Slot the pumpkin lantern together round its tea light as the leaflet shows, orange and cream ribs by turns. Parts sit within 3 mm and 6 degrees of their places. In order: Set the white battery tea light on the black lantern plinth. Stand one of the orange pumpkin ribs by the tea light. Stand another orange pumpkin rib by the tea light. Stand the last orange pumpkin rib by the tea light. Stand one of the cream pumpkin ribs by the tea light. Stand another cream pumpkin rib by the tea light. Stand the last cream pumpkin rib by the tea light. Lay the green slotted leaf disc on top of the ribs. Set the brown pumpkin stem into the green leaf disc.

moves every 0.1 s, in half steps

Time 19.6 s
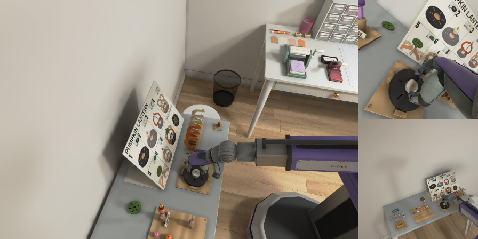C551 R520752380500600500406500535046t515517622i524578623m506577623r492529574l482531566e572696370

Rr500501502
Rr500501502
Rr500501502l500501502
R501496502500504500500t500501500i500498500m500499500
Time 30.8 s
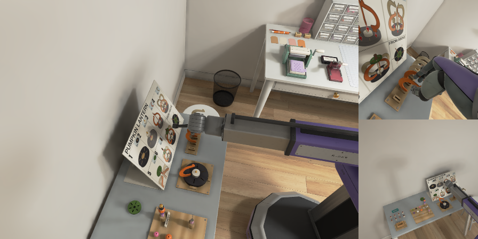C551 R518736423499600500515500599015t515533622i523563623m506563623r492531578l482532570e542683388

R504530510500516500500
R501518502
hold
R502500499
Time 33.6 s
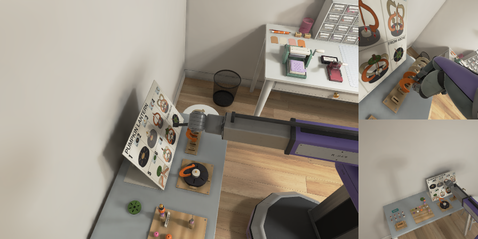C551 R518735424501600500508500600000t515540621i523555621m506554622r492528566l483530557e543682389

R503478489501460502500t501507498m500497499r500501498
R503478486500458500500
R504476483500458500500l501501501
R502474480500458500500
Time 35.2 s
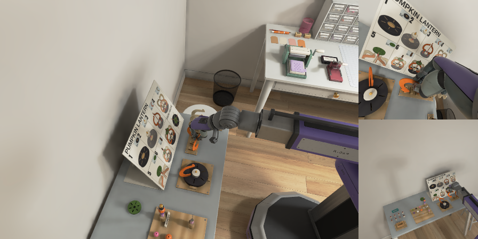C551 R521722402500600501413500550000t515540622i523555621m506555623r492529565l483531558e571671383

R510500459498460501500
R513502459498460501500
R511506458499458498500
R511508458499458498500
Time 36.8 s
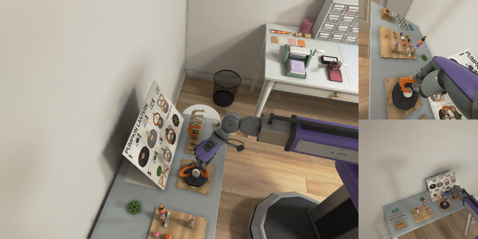C551 R528731374500600501416500446000t515541622i523555621m506555623r492529565l483531558e573678385

R504512491498462501500
R504512495498466501500
R502508499499480498500
hold
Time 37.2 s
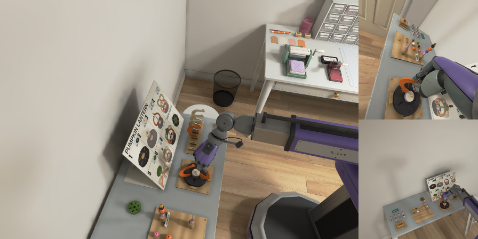C551 R528733373500600500432500427000t515541622i523555621m506555623r492529565l483531558e569680388

hold
hold
R501504502496498498500
R502510503495496496500
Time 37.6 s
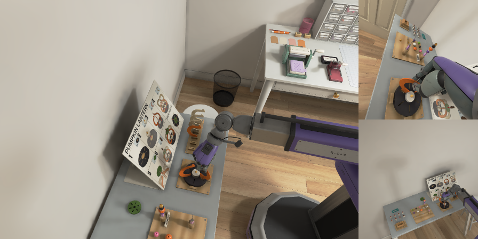C551 R528734372501600500433500426000t515541622i523555621m506555623r492529565l483531558e568681388

R502510503495496496500
R501506502
R500504500
R500506500
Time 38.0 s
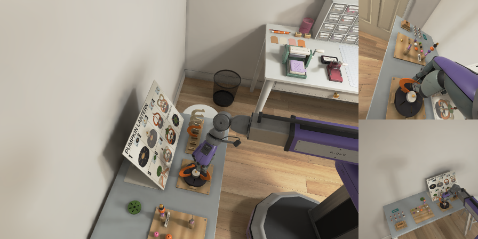C551 R528736373503600498434500425000t515541622i523555621m506555623r492529565l483531558e566682389

R502508499
R503508501
R503506501
R501502502
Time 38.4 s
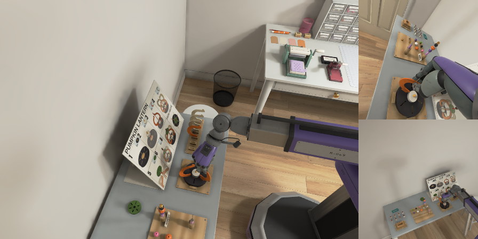C551 R529737373503600498434500425000t515541622i523555621m506555623r492529565l483531558e566684389

hold
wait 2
R502504499
R502510499
R500512500
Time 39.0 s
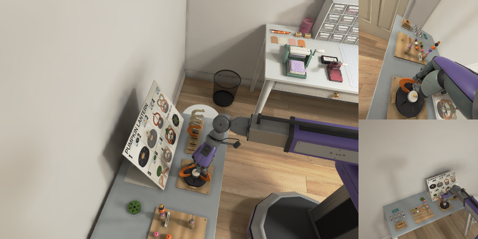C551 R529738373503600498434500425000t515541622i523555621m506555623r492529565l483531558e566685389

R501508502
hold
R503500501
hold
hold
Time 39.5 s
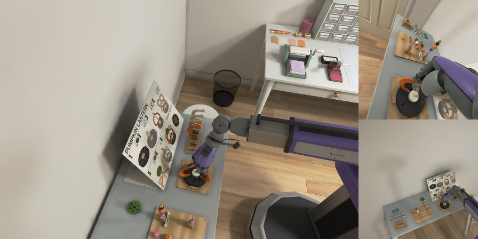C551 R529740373502600498434500425000t515541622i523555621m506555623r492529565l483531558e566686389

R500500500t500503499i500499500m500498499r500500499l500500501
R500502500t500499500i500501500m500501500r500500499l500500499
Rr499500500l501500500
Rt500499500m500501500r499500500l501500500
Rt500499500i500501500m500501500r500500501
R501494502t500499500i500502500m500502500r501500500
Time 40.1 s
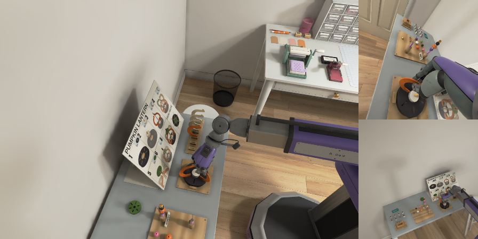C551 R528740373503600498434500425003t515539622i523557622m506556623r492529566l483531557e566686389

R501470506501496502500t500495500i500505501m500505500l500500501
R501444516501492502500t500494500i500505501m500506500r500500503l500501505
R497430544501484502500r499500503l500500505
R493434572500478500500r499502509l500501509
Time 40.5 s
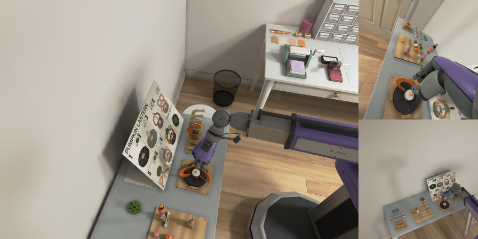C551 R528731376502600498438500421014t515533622i523562623m506562623r492529569l483531561e565679393

R488450594500476500500l500501505
R486466607500476500500r499502506l500501505
R485486613501476502500
R485498613501478502500r500500502l500501502
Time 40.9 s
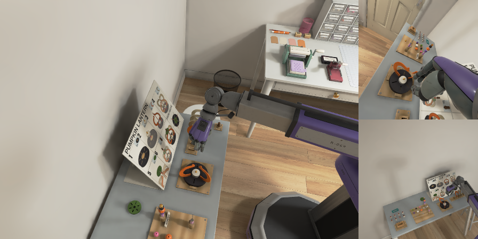C551 R525724396501600499452499412015t515533622i523562623m506563623r491531577l482532567e557673412

R486510610503480501500r500500501l500501502
R486518607503480501500l500501502
R488528606503478501500
R487534604501476502500
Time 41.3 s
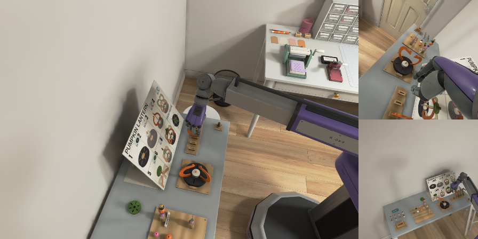C551 R522728418500600500465500406015t515533622i523562623m506563623r491531578l482533569e550676432

R488544592501478502500l500500501
R490550575503480501500
R494550544502488499500l500500501
R499542517l500500501
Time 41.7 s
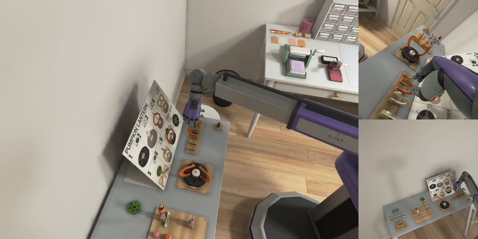C551 R520737433500600500478500403015t515533622i523562623m506563623r491531578l482532570e543684446

R503526501
hold
hold
hold
hold
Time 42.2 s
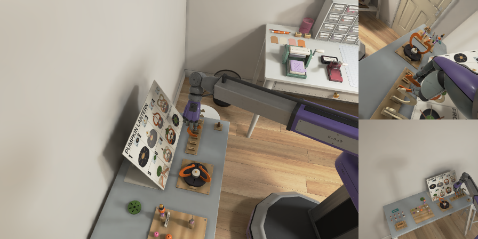C551 R520741433500600500478500403015t515533622i523562623m506563623r491531578l482532570e543687447

hold
R501498497
hold
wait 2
R506498501t500502500i501498500m500498500
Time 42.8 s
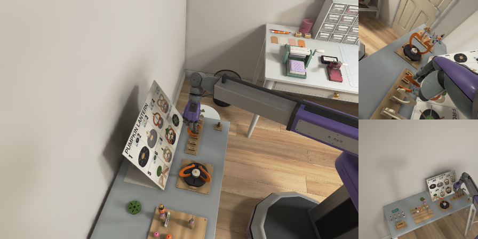C551 R520741433500600500478500403015t515533622i523562623m506563623r491531578l482532570e543687446

R508498502501498502500t500505500i501495499m500495500
Rt500505500m500495500
Rt500505500i500495499m500495500
Rt500505500i500495499m500495500
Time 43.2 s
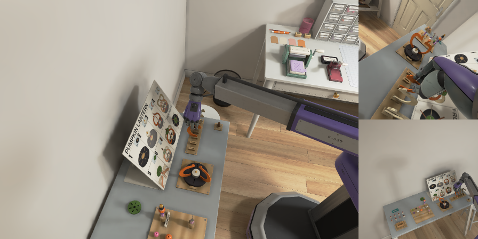C551 R521741433499600501479500402003t515538622i524556622m506557623r491531578l482532570e544687446

Rt500505500i500495499m500495500
Rt500501500i500498500
Rt501506497i499497499m500498498r500500499
Rt502512494i498495498m499496497r500499496l501499497
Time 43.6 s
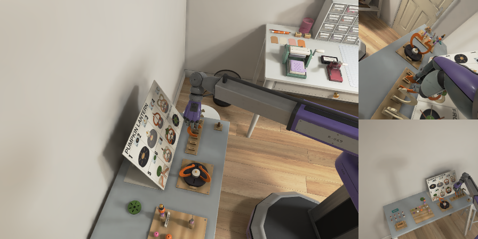C551 R520741433499600501479500402000t515539622i524554621m507554623r491531578l482532570e544687446

Rt502516493i498493498m499494497l502499496
Rt502514494m499494497r500499496
Rm500493497r500499496l502500496
Rr500499496l501499496
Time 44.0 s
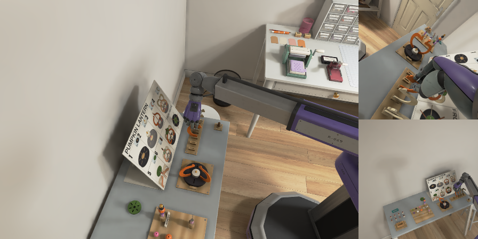C551 R521741433500600501479500402000t515540622i524554621m506554622r491530574l483531565e544687446

Rr500499496l501499496
R502494499t502513494m499495497r500499496l501499496
R502486499t501511496i498495499r500499496
R502474499500502500500t501510496i499496499m499496498r500499496l500500498
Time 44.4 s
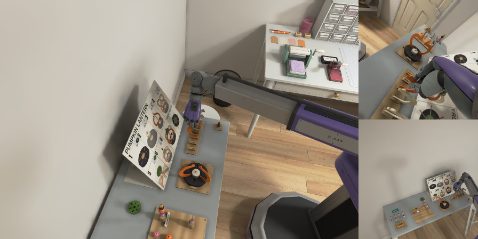C551 R521740433500600501479500402000t515540622i524554621m506554622r492529570l484530560e544687446

R501464497500512500500t501509497r500499496l500501498
R501458494500524500500t501508497i499497499m500497499r500500496
R503462489500532500500i499497499r500500496l500501499
R502464485500538500500
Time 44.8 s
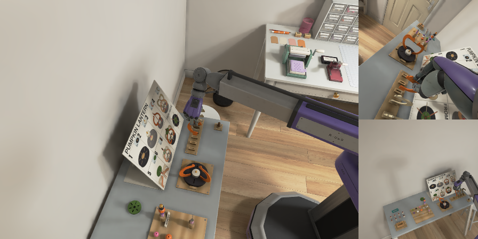C551 R520733432500600501466501406000t514540622i523554621m506555623r492528566l483531557e547681445

R501468476498540501500r500501497
R502470468498540501500t501507497i500498499l501500501
R503474463500540500500
R504476460500540500500l501500502
